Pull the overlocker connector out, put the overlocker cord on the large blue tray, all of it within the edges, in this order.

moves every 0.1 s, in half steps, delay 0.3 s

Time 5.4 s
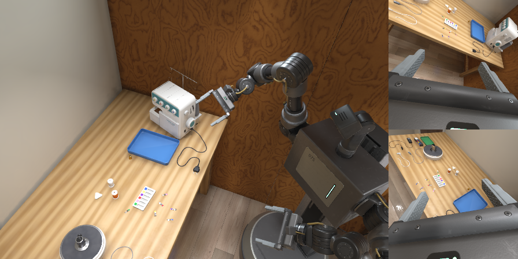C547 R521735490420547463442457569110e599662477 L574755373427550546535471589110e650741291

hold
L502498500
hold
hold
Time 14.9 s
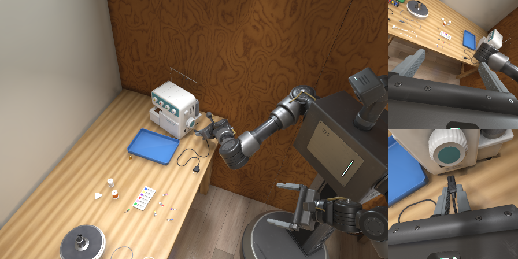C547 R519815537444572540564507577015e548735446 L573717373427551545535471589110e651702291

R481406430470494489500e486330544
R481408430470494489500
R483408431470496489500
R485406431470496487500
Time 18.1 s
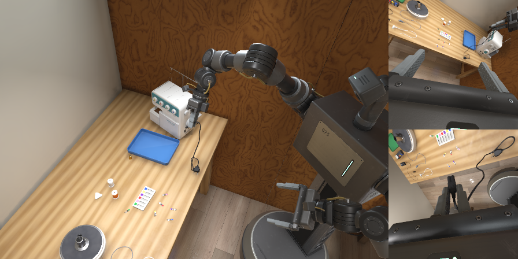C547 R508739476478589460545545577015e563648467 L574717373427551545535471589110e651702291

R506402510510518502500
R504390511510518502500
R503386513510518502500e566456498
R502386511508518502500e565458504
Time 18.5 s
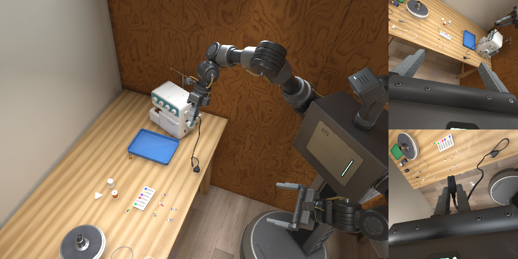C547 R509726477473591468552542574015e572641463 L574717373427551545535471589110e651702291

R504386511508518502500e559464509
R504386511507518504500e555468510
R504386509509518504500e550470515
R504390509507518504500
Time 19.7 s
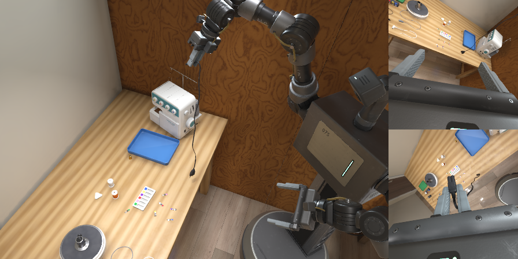C547 R504667492459591496574536556015e591626478 L574717373427551545535471589110e651702291

R460496559506518510500
R462498561506518510500
R461498563506518510500
R461506563506518510500
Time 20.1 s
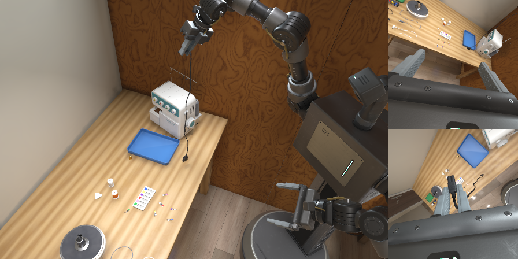C547 R496665504454589505579538549015e586628482 L574717373427550545535471589110e651702291

R460516561506518510500
R460536559506516511500
R460556561506516511500
R460570561506516511500 L500500500
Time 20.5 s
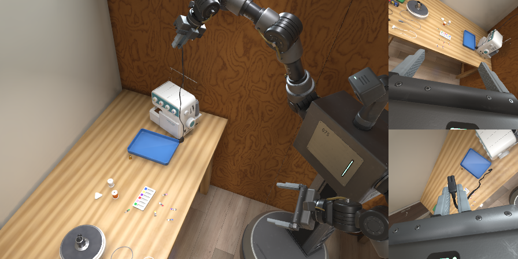C547 R488666517450586514582541540015e580630484 L574717373427551545535471589110e651702291

R458576558506516510500
R448574558505508505500
R434570555506498501500
R424566555505492497500
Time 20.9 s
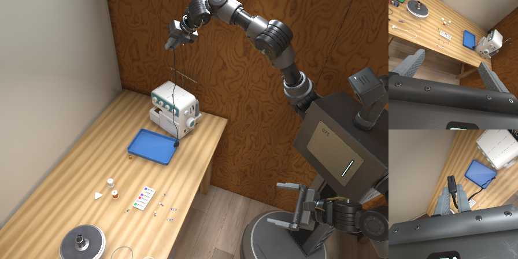C547 R480678528446581522583546533015e572636480 L574717373427551545535471589110e651702291

R420566554505490495500
R420568554503490495500
R421568552503488497500
R421568550505488497500
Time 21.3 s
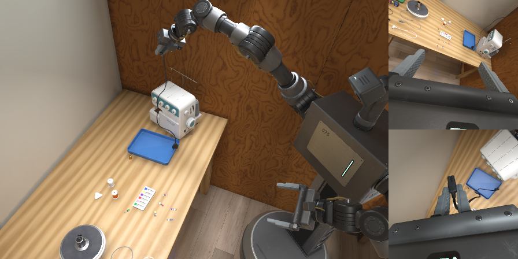C547 R466692539447581524582543537015e559646491 L574717373427550545535471589110e651702291

R424570547505490497500
R434582530505490497500
R448594511503490497500
R471602481503488497500
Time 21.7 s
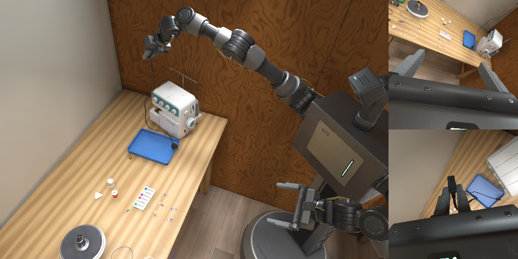C547 R451705549448583523581539544015e547663511 L574717373426550545535471589110e651702291

R495602458505490497500
R522596446505490495500
R543588444505490495500
R562580450503490495500
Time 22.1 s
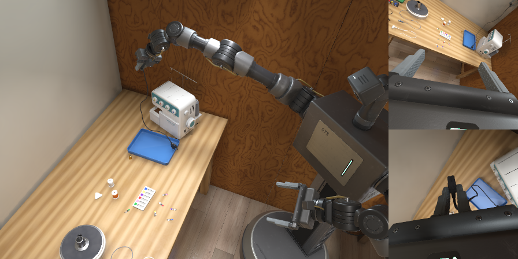C547 R444725548449583521579536550015e541674511 L573717374427551545535471589110e650702291

R573578457503490495500
R579576460503490495500
R579576458504490493500
R578576452504490493500
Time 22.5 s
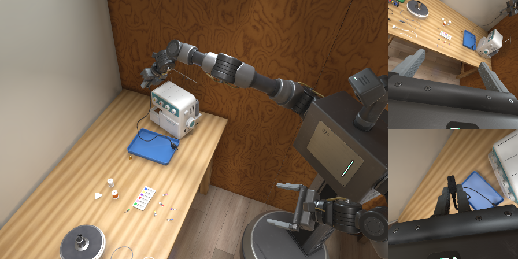C547 R454742538450584520576532557015e540674488 L574717373427551545535471589110e651702291

R576576451506490493500
R575576449510484494500
R572574451513478495500
R572574451515474495500
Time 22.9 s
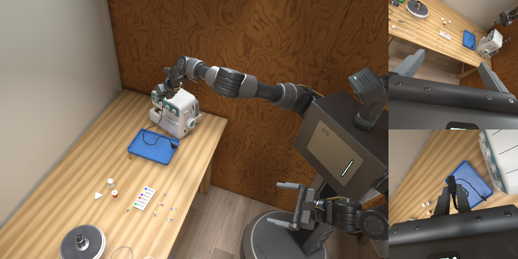C547 R470757529451585519573528563015e541678471 L574717373427551545535471589110e650702291

R572574453515474495500
R563582455518472494500e513554439
R551590462518472494500
R526602475518474494500
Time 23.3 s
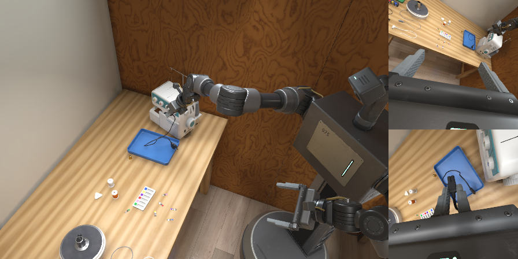C547 R484771519451585519562519576015e544687455 L574717373427551545535471589110e650702291

R502608490515474495500
R481612502517474496500
R469608511517472496500
R451600518517474496500
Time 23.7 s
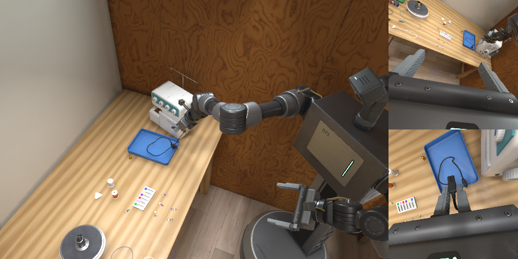C547 R490790514451585520547507588015e545703448 L574717373427550545535471589110e651702291

R435586525517474496500
R418570529517474496500
R406558536517472496500
R399552541517472496500
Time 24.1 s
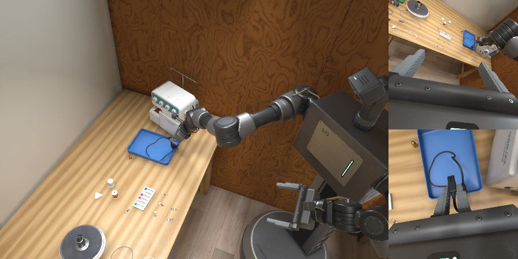C547 R481810517450584521531494595015e542722453 L574717373427551545535471589110e651702291

R401548541517474498500
R407548539517474498500
R416550537517476498500
R436546529513482499500
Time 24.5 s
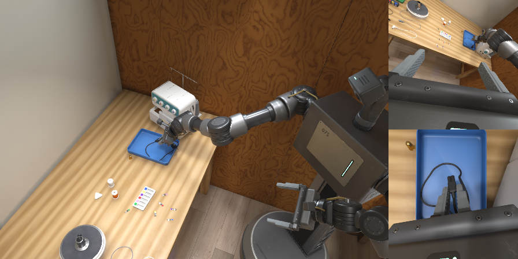C547 R463822524449583522512482598015e538735469 L574717373427551545535471589110e651702291

R458538521
R477522511
R490506506
hold
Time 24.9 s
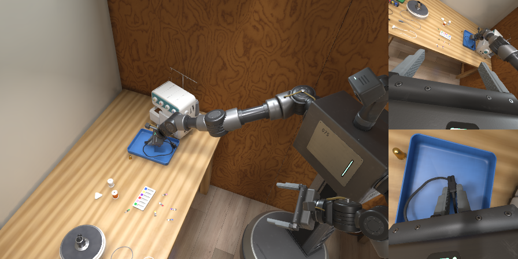C547 R450831529448583523500474596015e538746492 L573717374427551545535471589110e651702291

R500498500
hold
hold
R500500502500500500519
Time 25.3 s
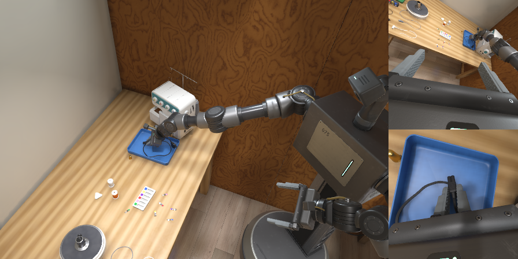C547 R449832530448582522500474597015e538747496 L574717373427550545535471589110e651702291

hold
hold
hold
R500490498498504500500
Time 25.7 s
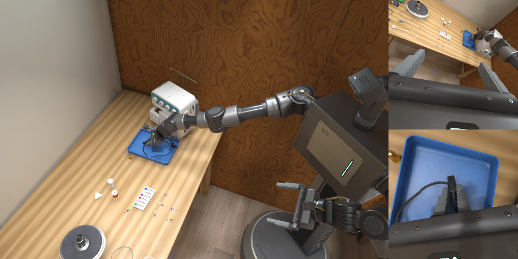C547 R449832530448582522500474596027e538747497 L574717373427551545535471589110e651702291

R502468500498508498500
R504448501497514495500
R512432501497522495500
R523436499497530495500
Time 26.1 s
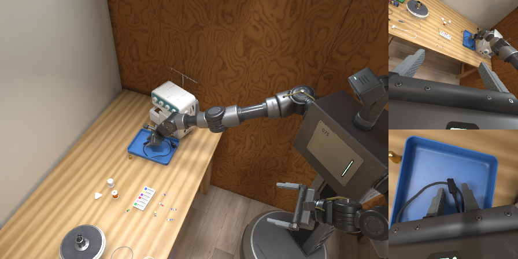C547 R449830530449583523502475597034e537745495 L573717374427551545535471589110e650702291

R531450499499534496500
R539466500501536496500
R545478500500538498500
R548484498500538498500
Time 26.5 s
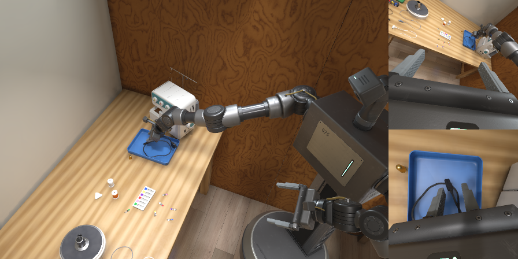C547 R452818530456585530519476595034e535735484 L574717373427550545535471589110e651702291

R548486498500538498500
R549488499502538498500e504472462
R549488499502538498500e503474466
R546490496502534498500
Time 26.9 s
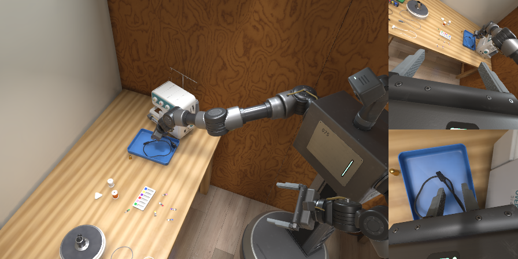C547 R461815530466585540542476588034e535730474 L574717373427551545535471589110e650702291

R539490498500530498500
R531494497500524498500
R523494499500518498500
R516498500500512498500
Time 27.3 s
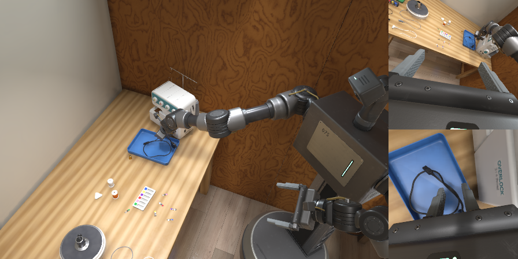C547 R470813529476585547561475575034e536726468 L574717373427551545535471589110e651702291

R508498502500506500500
R502500500
hold
hold
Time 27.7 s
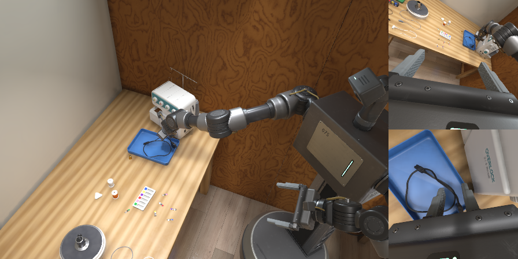C547 R474812529482585550567474569034e536724467 L574717373427551545535471589110e651702291

R504512499500494500500
R508524500500488502500
R511534498500484502500
R510534500500482502500
R509530498500484502500
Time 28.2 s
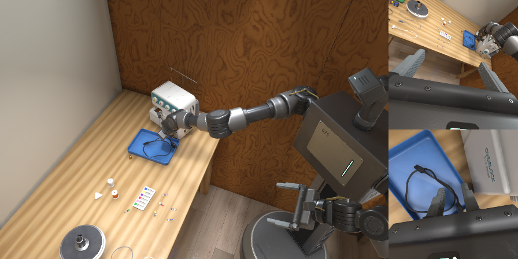C547 R474813529480585549566474571034e537726466 L574717373427551545535471589110e651702291

R508522500500488502500
hold
hold
R500500500
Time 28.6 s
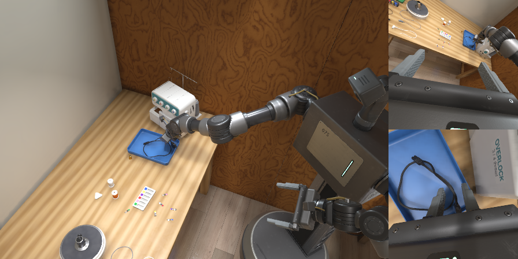C547 R476820529474585546558476578034e539730464 L574717373427551545535471589110e651702291

R500500500498500500466
hold
hold
hold
hold
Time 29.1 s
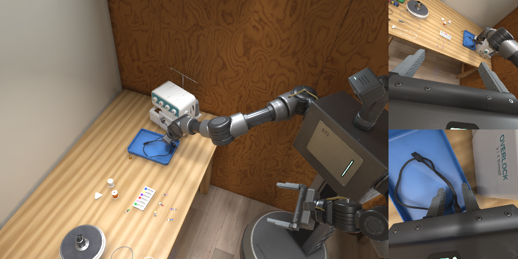C547 R476820529473585545557476579032e539731464 L574717373427551545535471589110e651702291

hold
R498500502
R484494507
R468490513
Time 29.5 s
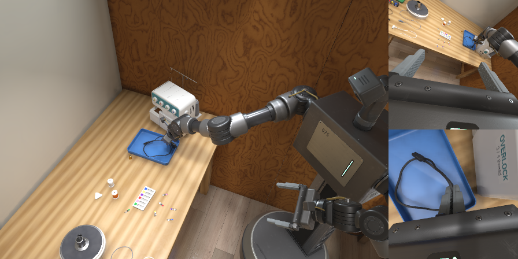C547 R476820529473585545557476579003e539731464 L574717373427551545535471589110e651702291

R459494518
R458508521500498500500
R465524521502496498500
R473536519
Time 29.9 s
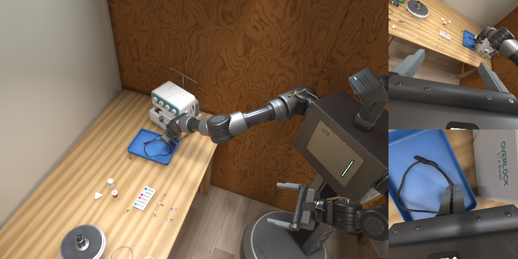C547 R472819531473585545557476579003e537730469 L574717373427550545535471589110e651702291

R478544516500496498500
R480546514500496498500
R482540515500496498500
R487534511500496500500
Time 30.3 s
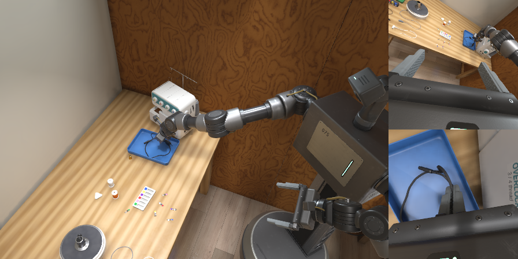C547 R466824534473585546555475580003e536737481 L574717373427551545535471589110e651702291

R492520508
R498508502
hold
hold
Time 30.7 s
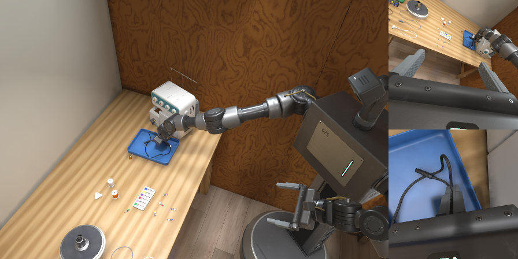C547 R463832537473585545553474581003e537743491 L574717374427551545535471589110e651702291

hold
hold
R500500502500500500521
R500496500
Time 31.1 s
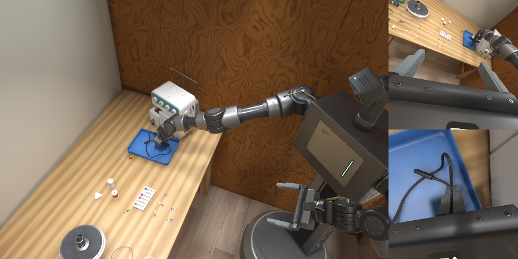C547 R462832537473585545553474581003e537743491 L574717373427550545535471589110e651702291

R505476495
R507452487
R509422477498496500500
R508402471498492500500
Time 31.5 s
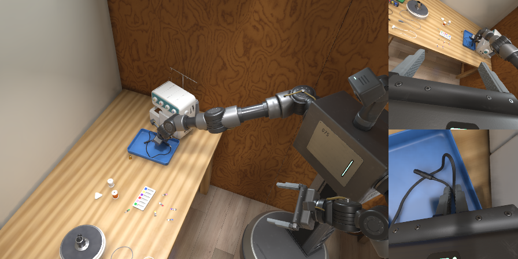C547 R463832537473585545553474581024e536742489 L574717373427551545535471589110e651702291

R503394468494482501500
R497400467490472500500
R490408469487466501500
R488416471487464501500
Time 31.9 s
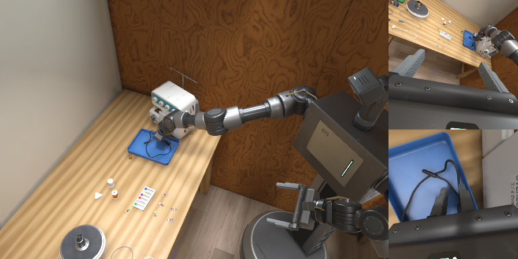C547 R464816533471585543549475583024e535728475 L573717373427551545535471589110e651702291

R487426475487466501500
R489438477487470501500
R492452482490478500500
R496468489494484501500
